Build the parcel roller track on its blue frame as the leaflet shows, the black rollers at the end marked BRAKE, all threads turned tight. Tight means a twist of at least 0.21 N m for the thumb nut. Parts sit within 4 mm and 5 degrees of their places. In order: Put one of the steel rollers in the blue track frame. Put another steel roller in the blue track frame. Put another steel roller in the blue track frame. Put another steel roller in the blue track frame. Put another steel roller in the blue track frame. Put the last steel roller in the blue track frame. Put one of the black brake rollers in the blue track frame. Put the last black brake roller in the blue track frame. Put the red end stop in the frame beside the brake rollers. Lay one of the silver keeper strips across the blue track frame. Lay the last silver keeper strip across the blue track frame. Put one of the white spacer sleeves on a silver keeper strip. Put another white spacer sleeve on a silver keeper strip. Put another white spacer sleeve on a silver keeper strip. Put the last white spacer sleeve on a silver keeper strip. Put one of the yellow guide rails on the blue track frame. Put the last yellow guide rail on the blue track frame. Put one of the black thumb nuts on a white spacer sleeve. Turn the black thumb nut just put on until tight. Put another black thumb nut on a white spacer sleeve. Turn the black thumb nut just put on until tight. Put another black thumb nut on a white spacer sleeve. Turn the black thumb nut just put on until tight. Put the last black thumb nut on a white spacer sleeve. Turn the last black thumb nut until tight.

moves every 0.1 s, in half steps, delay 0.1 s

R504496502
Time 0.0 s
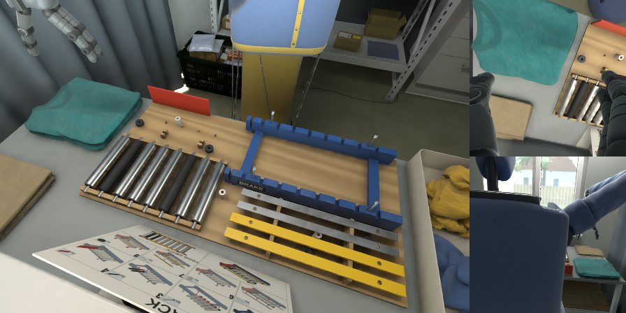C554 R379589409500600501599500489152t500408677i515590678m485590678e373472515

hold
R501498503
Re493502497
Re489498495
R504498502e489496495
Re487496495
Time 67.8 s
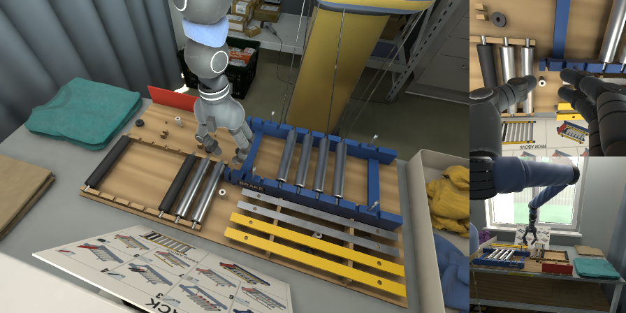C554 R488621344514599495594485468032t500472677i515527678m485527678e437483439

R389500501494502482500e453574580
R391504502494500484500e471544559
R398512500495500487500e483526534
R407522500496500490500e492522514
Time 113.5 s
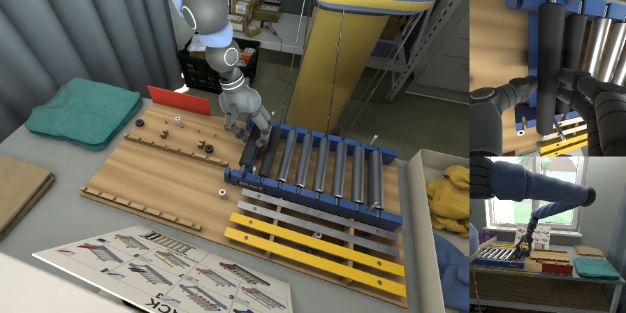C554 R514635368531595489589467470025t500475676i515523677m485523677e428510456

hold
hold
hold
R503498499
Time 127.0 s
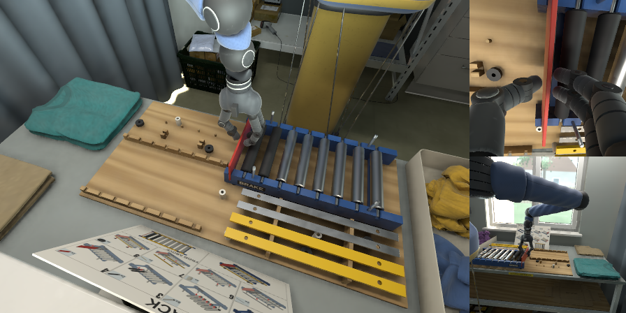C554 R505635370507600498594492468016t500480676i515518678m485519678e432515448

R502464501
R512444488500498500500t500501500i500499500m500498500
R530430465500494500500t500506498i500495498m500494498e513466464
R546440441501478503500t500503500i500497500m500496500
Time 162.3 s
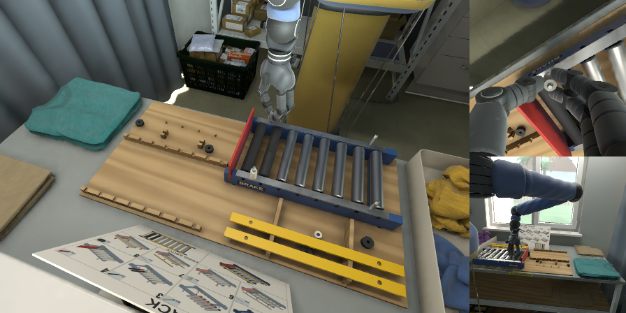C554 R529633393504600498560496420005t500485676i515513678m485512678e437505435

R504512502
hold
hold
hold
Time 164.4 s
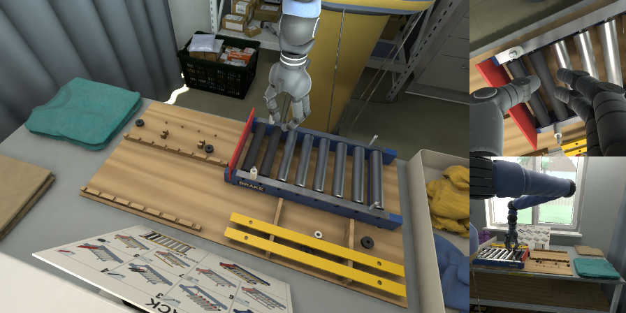C554 R535623372504600499573497432021t500477676i515521678m485521678e446497422

R530498398497470501500e551496437
R530496398497470501500
R530496398497470501500
R530498398497470501500
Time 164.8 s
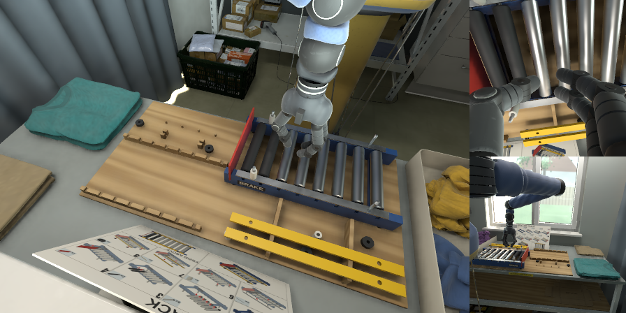C554 R541623346504600500589496454022t500477676i515521678m485521678e461495404

R529498395497470501500e564496440
R528502397497470501500e565496443
R529506400497472501500e570506443
R530522404497476501500e568516446
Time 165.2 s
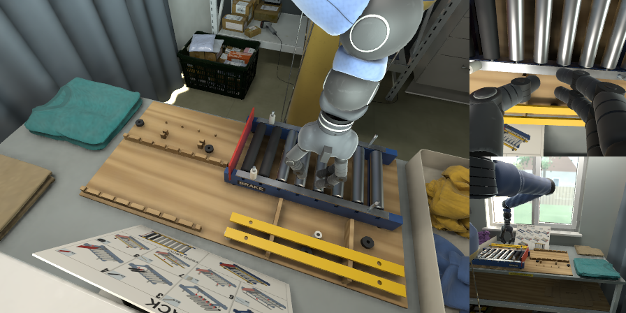C554 R547623325504600500596496473022t500477676i515521678m485521678e472494393

R527544411497482501500e569532449
R520554432497488501500e557540459
R513546458e540536473
R508530482e520524484
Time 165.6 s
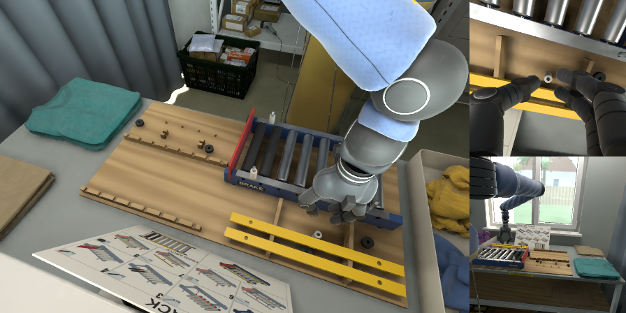C554 R552633304504600501599496488022t500477676i515521678m485521678e490500381

R503514497e507516494
hold
hold
R503498503500500500500
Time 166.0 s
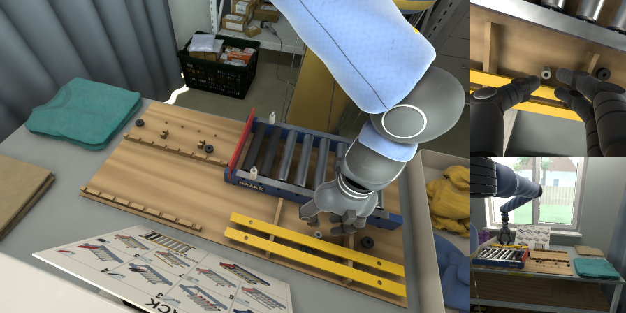C554 R553636302503600500599497488022t500477676i515521678m485521678e490501380

hold
hold
R502516501
R502536501
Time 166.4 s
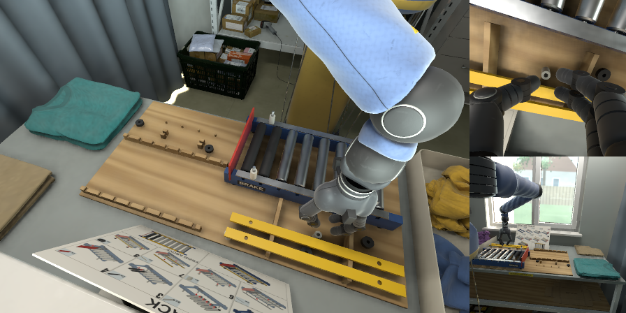C554 R553636302504600500599496488022t500477676i515521678m485521678e491502380

R501552503501500498500
R501554503
R501544503
R504528502
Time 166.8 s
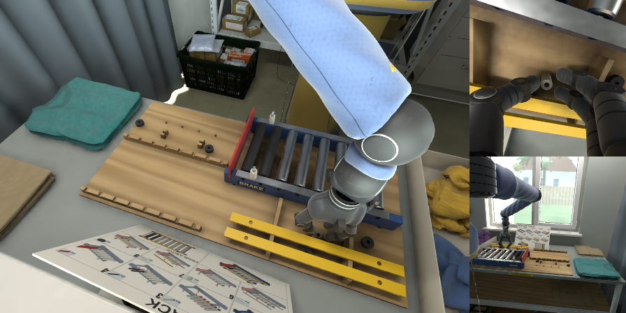C554 R552649303505600501599496488022t500477676i515521678m485521678e492511379

R502512501
hold
hold
Rt500504500i500496500m500496500
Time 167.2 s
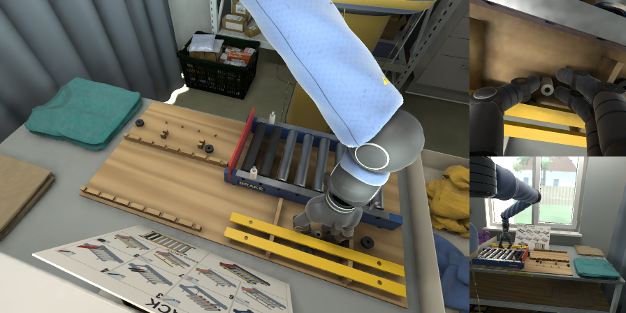C554 R552651302504600500599496488022t500477676i515521678m485521678e493512379

Rm500495500
Rt500505500i500495500m500495500
Rt500505500i500495500m500495500
Rt500505500i500495500m500495500
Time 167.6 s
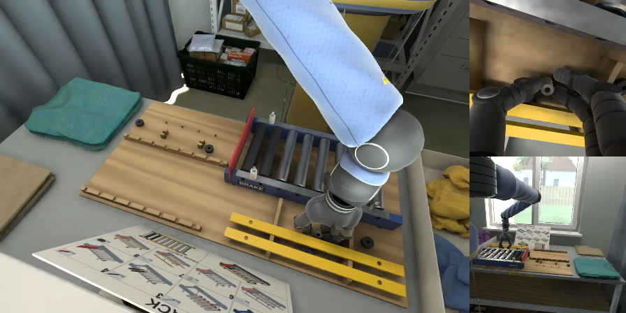C554 R552651302504600500599496488013t500482676i515517678m485517678e492512379

Rt500499500i500495500m500500499
Ri500495500m500500499
R504498502i500495500
Ri500495500
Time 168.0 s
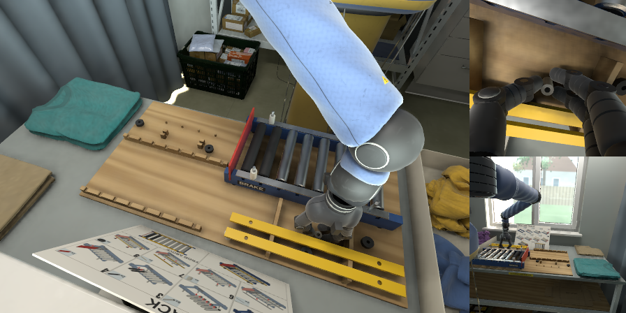C554 R552651302504600500599496488010t500481677i515511678m485517678e492512379

Rt500502499i500500499m500499499
Rt500506498i500499499m500496499
Rt500508497i500497498m500494498
hold
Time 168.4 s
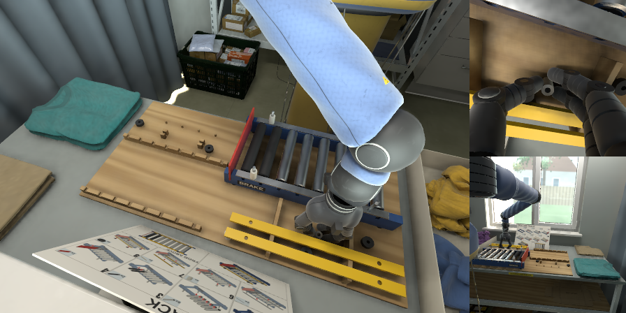C554 R553651302504600500599496488007t500483676i515509677m485517678e493512379

Rm500493498
hold
hold
R502474501
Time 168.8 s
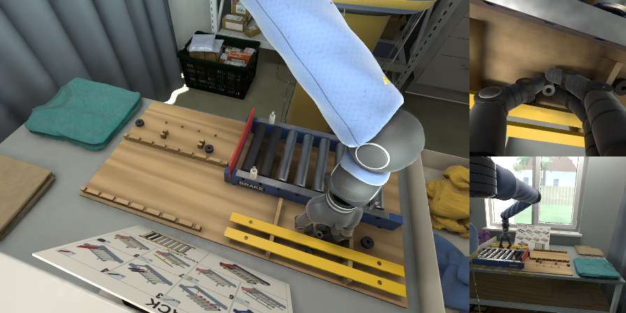C554 R553651302504600500599496488004t500484675i515506676m485517678e493512379

R504448502e499468497
R511422505
R518404508
R530400511
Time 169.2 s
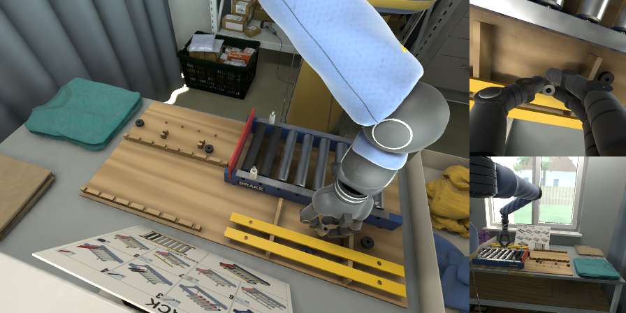C554 R555636303504600500599495488004t500484675i515506676m485517678e490502380

R544406514e513448495
R567426522
R587448530
R596476534501500503500
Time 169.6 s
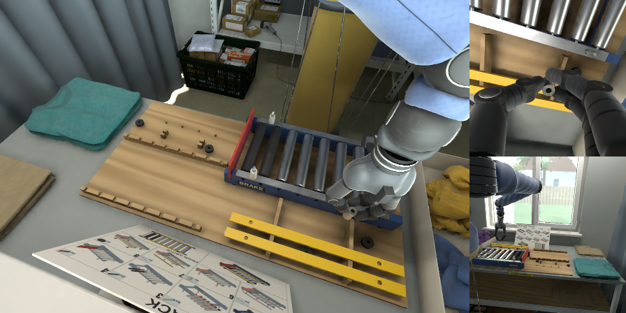C554 R566620307504600500599496488004t500484675i515506676m485517678e492493380

R594490533
R575498527t500504499m500492497e536508481
R553498518e527500488
R528498512e516500494
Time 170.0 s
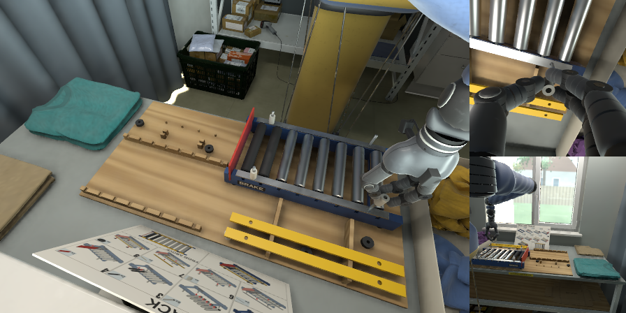C554 R585619313503600500599497488004t500484676i515506676m485516678e502492375

Re505504498
hold
R502498501
hold
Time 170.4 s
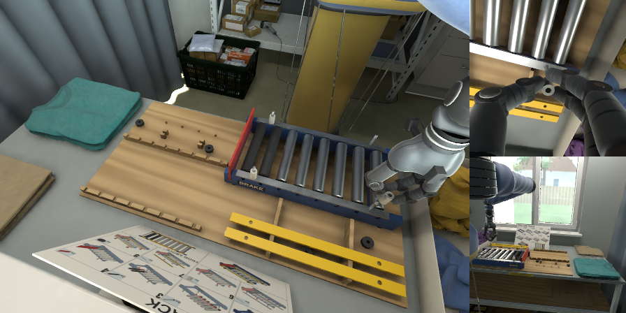C554 R585619314503600500599497488004t500484676i515506676m485516678e503492374

hold
R502510510497500497500
R500520515496500494500
R499522513
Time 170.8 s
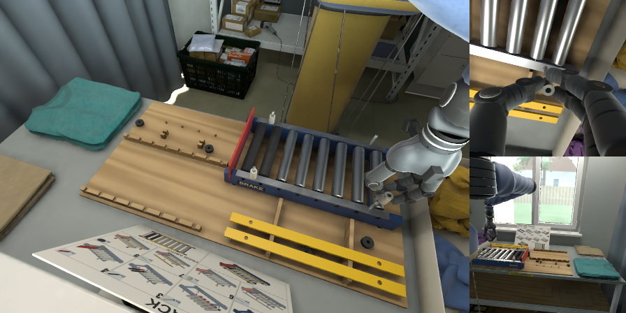C554 R585621315506600499599494488004t500484676i515506676m485516678e500495376

R502518505
R504522500
R504528500
R501536503
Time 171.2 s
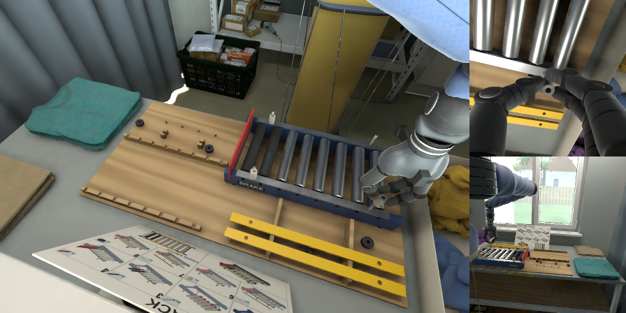C554 R586627315506600498599494488004t500484676i515506676m485516678e500499375

R501540503
R502536501
R504524502
R504512502
